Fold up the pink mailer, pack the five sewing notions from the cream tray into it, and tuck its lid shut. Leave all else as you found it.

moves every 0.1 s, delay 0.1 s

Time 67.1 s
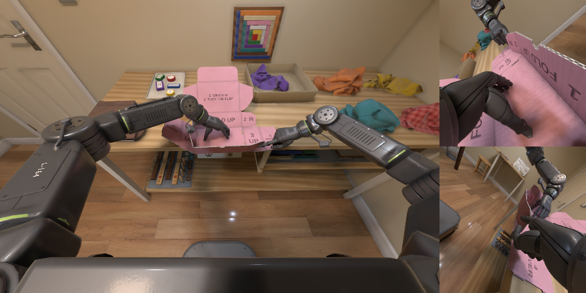C552 R555619346485599500401485497000t526570574i524620582m505533554r492532550l483531546e610572281 L495619356503600501401503488081t513511603i518411604m504411606r490410602l477413586e416565305 E500552

R454493535501478493500i497505494e446488558 Lt500499500m499497501
R449497520502478493500i495505494
R450503503502480494500i494504493
R458508492502484496500i496504493
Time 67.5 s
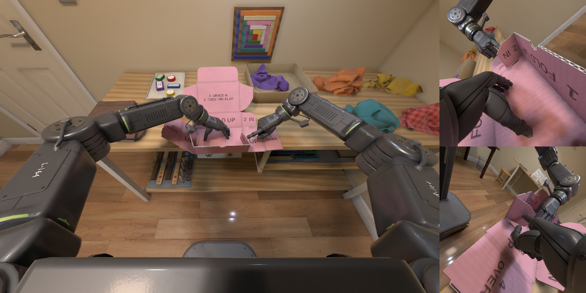C552 R540618354493600498404493471000t526570574i520625576m505533554r492532550l483531546e593569298 L495619355503600501401503488081t513510603i518411604m504410606r490410602l477413586e417565305 E500552

R475507490501492499500i500504494
R496501493500501502500i506504494 Lm498498500
R518493498498510505500i510501497 Lt500499500
R535488500498516508500i512496504
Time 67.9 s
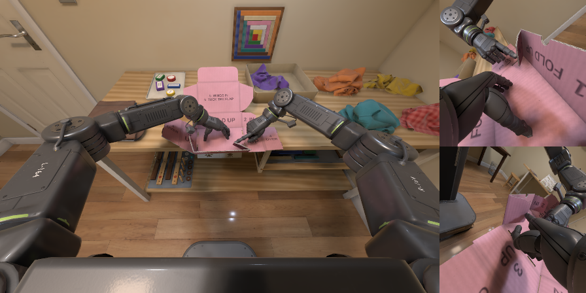C552 R536619352493600498406492468000t526570574i523628571m505533554r492532550l483531546e593570298 L495619355503600501401503488081t513510603i518411604m504410605r490410602l477413586e417565305 E500552

R546489494498520510500i510494508e540498470 Lt500498500m498498501
R549493488498521510500i505494508
R547497482499522507500i496498503 Lt500497501
R543498486499523504500i492500502 Lt501496501
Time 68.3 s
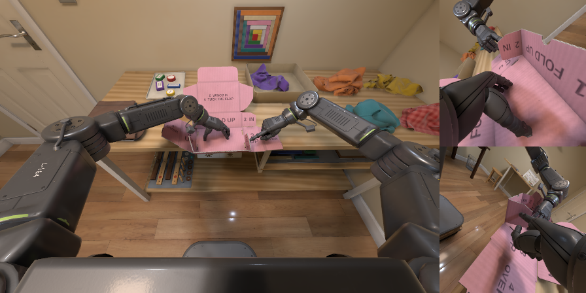C552 R550616349482598499402482491000t526570574i531621581m505533554r492532550l483531546e606570286 L495619355502600501401503488081t512510603i518411604m503410605r490410602l477413586e417565305 E500552

R537496503499524499500i492501499 Lt501495502
R531495523499523495500 Lt501494502
R523495540499520493500i498500500 Lt501495501
R517499549499517493500 Lt501497500m499498502
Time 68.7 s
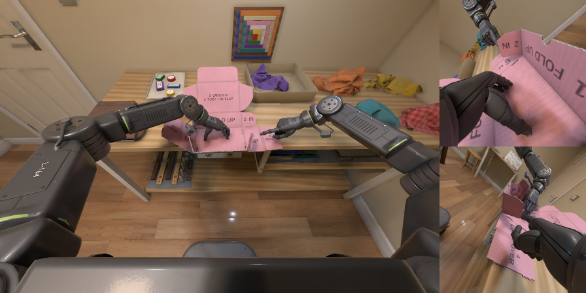C552 R561614354485599502403485517000t526570574i523621580m505533554r492532550l483531546e611568281 L495619355502600501401502488081t513508604i518411604m503410605r490410602l477413586e417565306 E500552

R512503555499514494500e470498535
R509508557499513495500e462498540 Lt501498500
R505512557499512495500e453498544
R500515553499512494500
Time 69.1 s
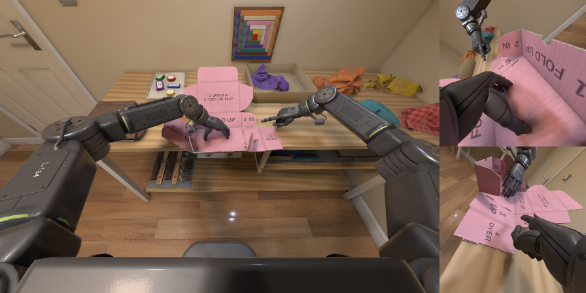C552 R565616372491600502406491533000t526570574i523621581m505533554r492532550l483531546e600567293 L495619355503600501401503488081t513507603i518411604m503410606r490410602l477413586e417565305 E500552

R493518544498512492500
R483519532498511492500 Lt500498501
R469515518498508494500 Lm498498500
R463507504500503497500
